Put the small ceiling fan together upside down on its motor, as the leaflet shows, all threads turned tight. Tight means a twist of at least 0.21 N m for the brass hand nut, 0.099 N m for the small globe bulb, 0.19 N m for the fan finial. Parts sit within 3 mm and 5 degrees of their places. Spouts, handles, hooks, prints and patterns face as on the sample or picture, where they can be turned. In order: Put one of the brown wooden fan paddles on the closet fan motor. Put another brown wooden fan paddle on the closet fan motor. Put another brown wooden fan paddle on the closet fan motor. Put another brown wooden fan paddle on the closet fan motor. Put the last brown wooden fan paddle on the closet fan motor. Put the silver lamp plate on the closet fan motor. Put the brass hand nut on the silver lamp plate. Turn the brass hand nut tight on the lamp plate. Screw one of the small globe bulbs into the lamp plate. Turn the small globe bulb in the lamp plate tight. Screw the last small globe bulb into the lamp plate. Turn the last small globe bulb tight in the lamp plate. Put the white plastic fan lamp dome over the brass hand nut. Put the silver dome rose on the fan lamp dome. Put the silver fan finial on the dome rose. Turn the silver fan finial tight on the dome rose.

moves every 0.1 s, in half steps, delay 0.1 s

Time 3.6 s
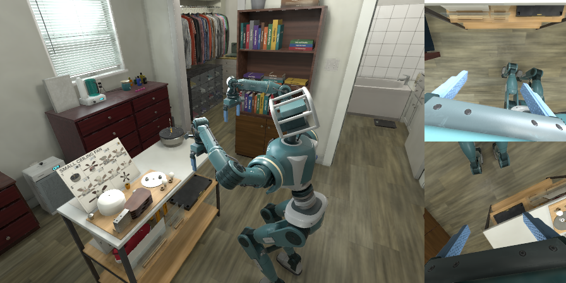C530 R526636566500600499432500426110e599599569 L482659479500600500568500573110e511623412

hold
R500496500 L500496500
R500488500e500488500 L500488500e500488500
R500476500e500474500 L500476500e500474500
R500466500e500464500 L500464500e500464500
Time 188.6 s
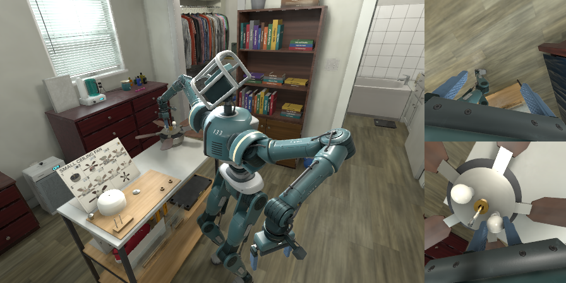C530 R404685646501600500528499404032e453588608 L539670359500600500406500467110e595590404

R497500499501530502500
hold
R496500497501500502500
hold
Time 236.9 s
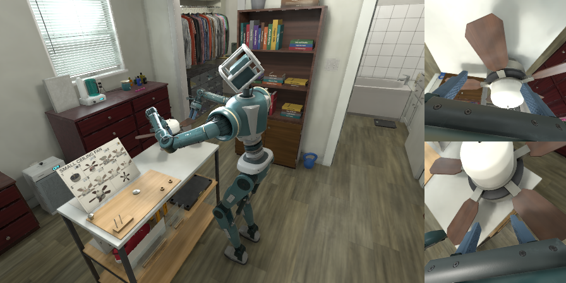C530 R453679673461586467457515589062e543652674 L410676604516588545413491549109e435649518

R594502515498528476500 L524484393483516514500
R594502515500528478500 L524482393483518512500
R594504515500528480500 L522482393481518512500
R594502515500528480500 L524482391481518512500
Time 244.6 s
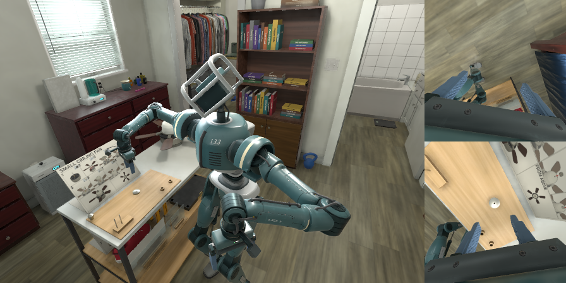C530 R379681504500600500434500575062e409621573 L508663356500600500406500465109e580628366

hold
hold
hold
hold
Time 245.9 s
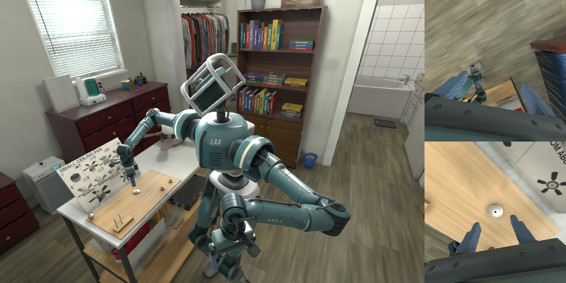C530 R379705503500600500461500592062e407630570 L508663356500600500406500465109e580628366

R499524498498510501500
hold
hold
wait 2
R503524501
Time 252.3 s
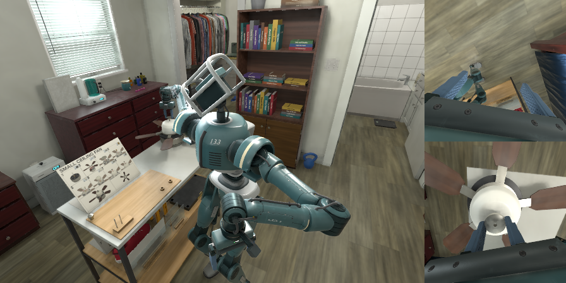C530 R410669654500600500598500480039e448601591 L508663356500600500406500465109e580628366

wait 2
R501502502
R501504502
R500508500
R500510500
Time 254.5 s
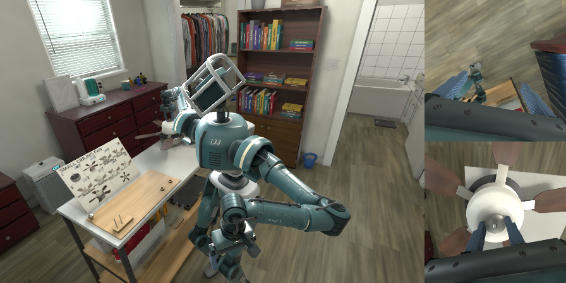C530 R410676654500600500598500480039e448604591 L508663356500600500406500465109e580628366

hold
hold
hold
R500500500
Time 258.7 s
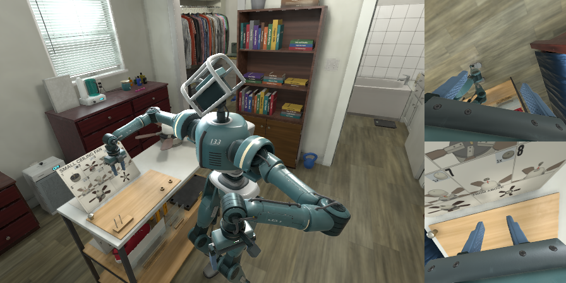C530 R356694512500600500549500587046e405630568 L508663356500600500406500465109e580628366

R463522398500474500500
R461520399500476500500
R464522400500476500500
R465524402498474501500
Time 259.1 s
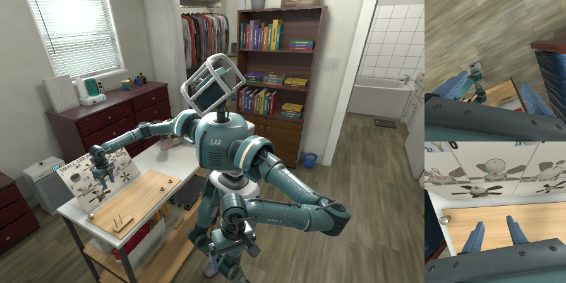C530 R348698490501600500531499595046e395644548 L508663356500600500406500465109e580628366

R463522403498474501500
R463522403501476502500
R465522406501476502500
R470518423498480501500
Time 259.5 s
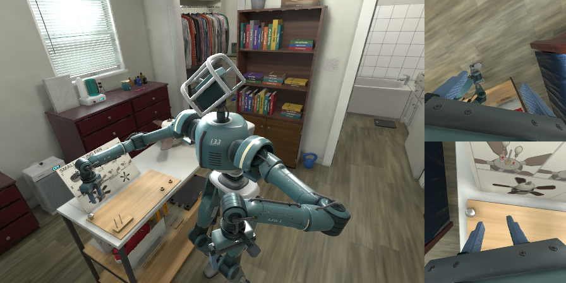C530 R340703468501600500513499599046e391648523 L508663356500600500406500465109e580628366

R478514444498486501500
R487508473
R496504491
hold
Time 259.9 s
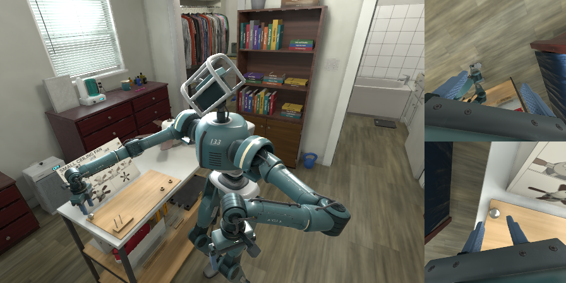C530 R335706455501600500502500600046e391647505 L508663356500600500406500465109e580628366

hold
R499524503500498500500
R496546502
R498556501
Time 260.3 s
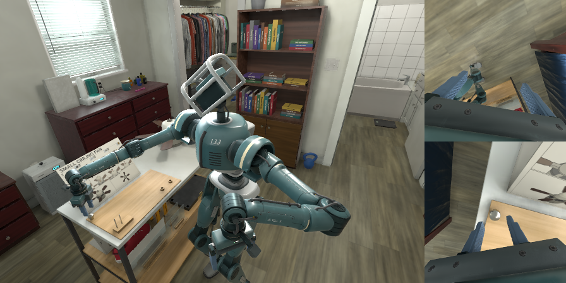C530 R335710455500600500501500600046e391647505 L508663356500600500406500465109e580628366

R500548500
R501530502
hold
hold
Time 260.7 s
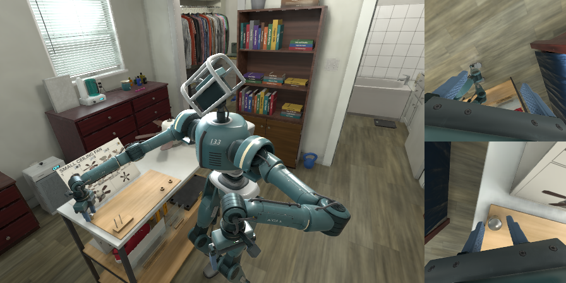C530 R335718455500600500501500600046e393650501 L508663356500600500406500465109e580628366

R498500501
hold
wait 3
R499498498
hold
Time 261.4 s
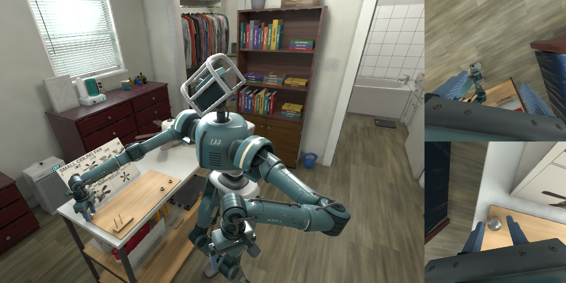C530 R335718455500600500501500600046e393650501 L508663356500600500406500465109e580628366

hold
hold
R500500500500500500460
R500500500500500500460
R500500500500500500460
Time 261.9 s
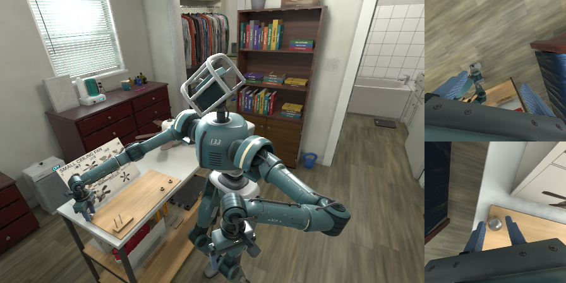C530 R334718455500600500501500600037e393650500 L508663356500600500406500465109e580628366

R500500500500500500467
hold
hold
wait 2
R500478500
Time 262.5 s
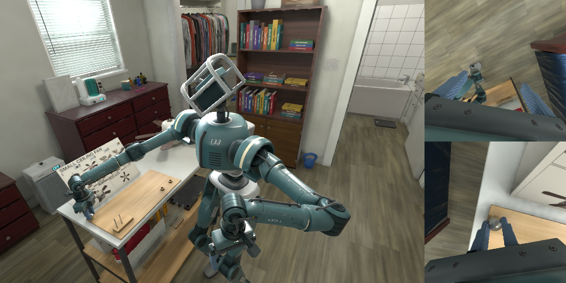C530 R334718455500600500501500600025e393650500 L508663356500600500406500465109e580628366

R501456506
R512448534500492500500
R524454566500484500500
R532462587499480498500
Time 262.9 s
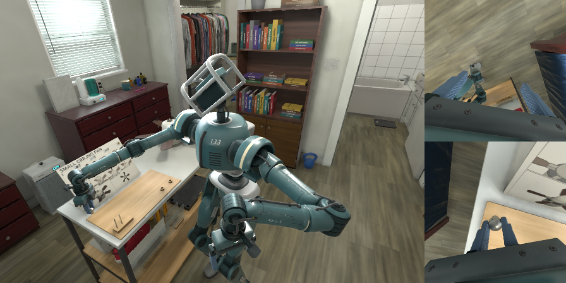C530 R336709460499600500497500600025e391649509 L508663356500600500406500465109e580628366

R535468594499478498500
R539472597499476498500
R538474599501474497500
R538474599502476499500
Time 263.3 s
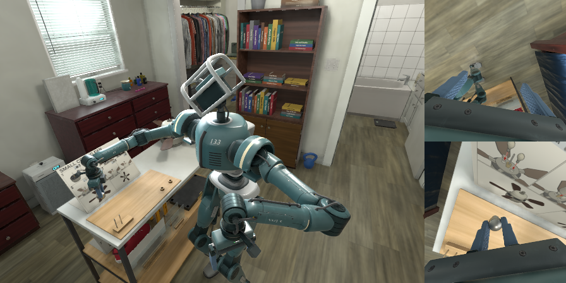C530 R344702481499600500479500598025e392647536 L508663356500600500406500465109e580628366

R538474599500476500500
R538472599499476498500
R536472600499476498500
R535474598499474498500
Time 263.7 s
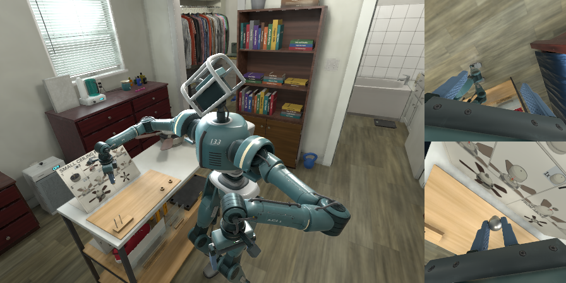C530 R353696503500600500462500592025e399638559 L508663356500600500406500465109e580628366

R537474597502474499500
R537472597502476499500
R538472599499476498500
R538472599499476498500
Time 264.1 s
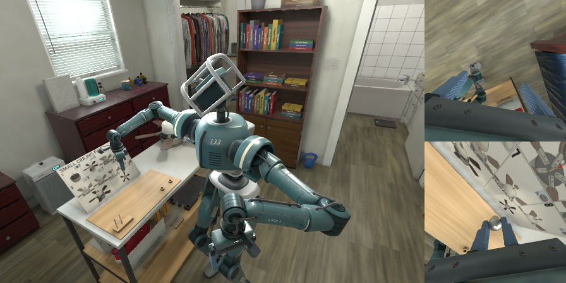C530 R361690525500600500445500583025e411620575 L508663356500600500406500465109e580628366

R537472597502476499500
R538472599502476499500
R537474597500476500500e571448524
R537474597500476500500
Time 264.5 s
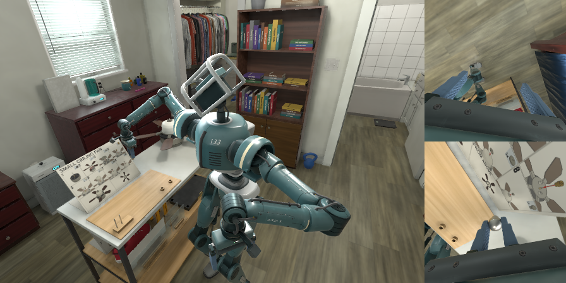C530 R369684547500600500431500572025e426601582 L508663356500600500406500465109e580628366

R537474597501476497500
R538474599501476497500
R538474599500476500500
R538472599500476500500
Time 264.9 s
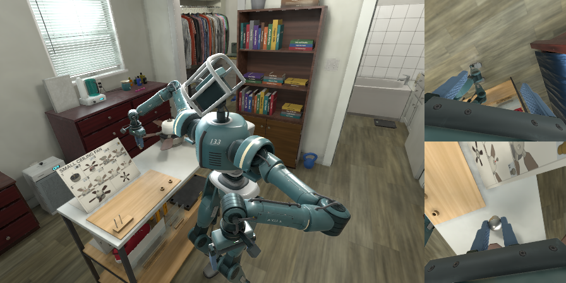C530 R377679568500600500419500558025e441593586 L508663356500600500406500465109e580628366

R537472597501474497500e559498512
R538474599501474497500e554506512
R540474598502476499500
R539474597502476499500
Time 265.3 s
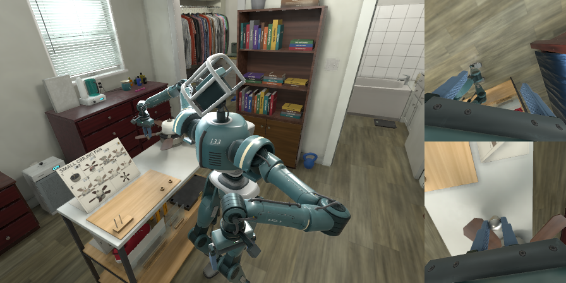C530 R385673590500600499409500542025e455592589 L508663356500600500406500465109e580628366

R537472597502476499500
R537474597500476500500
R539474597500474500500
R540474598501474497500
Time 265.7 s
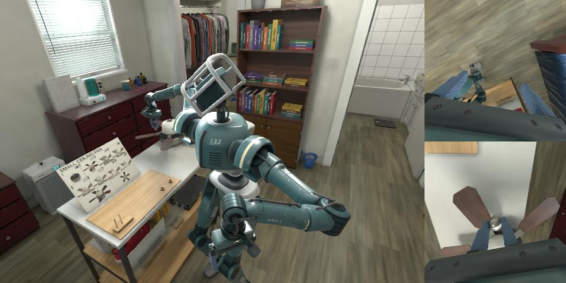C530 R394667612499600499403500525025e463594590 L508663356500600500406500465109e580628366

R539474597501476497500
R536474596502476499500
R537474597500476500500
R538474595500476500500
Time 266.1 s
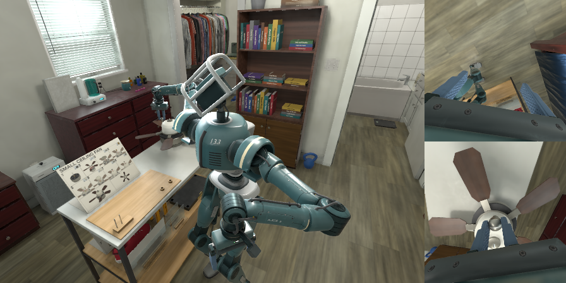C530 R402661634500600500400500506025e464597591 L508663356500600500406500465109e580628366

R535476592502476499500
R529480575502480499500
R521484554502486499500
R512492530
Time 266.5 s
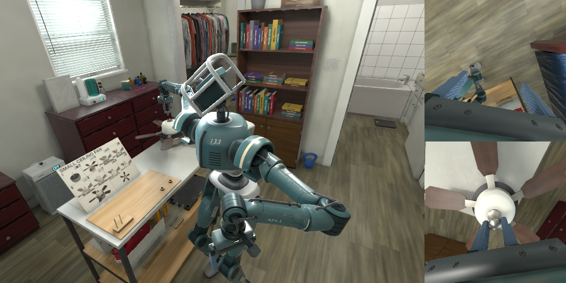C530 R409656652499600499400499490025e456602593 L508663356500600500406500465109e580628366

hold
hold
hold
R498516501
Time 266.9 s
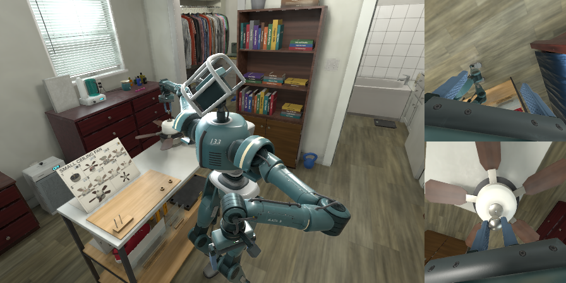C530 R410656654500600500401500489025e453604593 L508663356500600500406500465109e580628366

R496534502
R496542502499498498500
R496538502
R498522501500500500500
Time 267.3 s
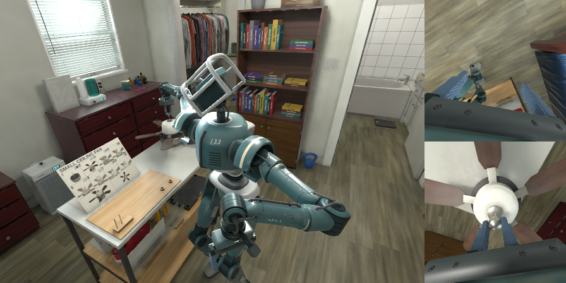C530 R410663655501600500401500488025e453607593 L508663356500600500406500465109e580628366

hold
hold
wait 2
R500502500
R500504500
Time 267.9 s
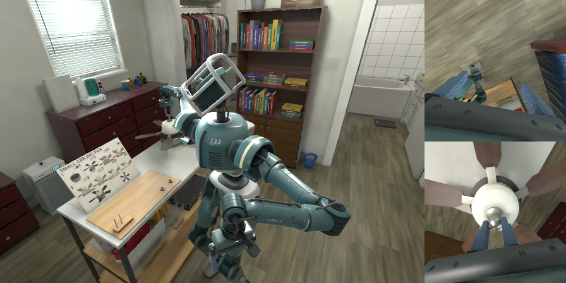C530 R409665655500600500401500488025e453608593 L508663356500600500406500465109e580628366

R500508500
R499510498
R500510500
R500510500
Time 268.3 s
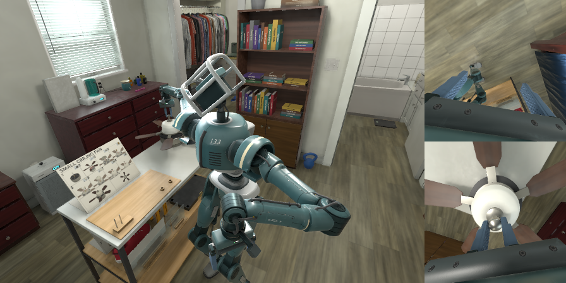C530 R409666655500600500401500488025e453609594 L508663356500600500406500465109e580628366

R499508498
hold
R499502498
hold
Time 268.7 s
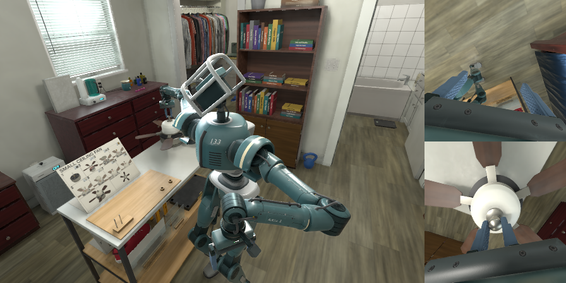C530 R410667655500600500401500488025e453609594 L508663356500600500406500465109e580628366

R499502498500502500500
R499502498500530500500
R499502498500568500500
R499502498500588500500
R499502498500592500500
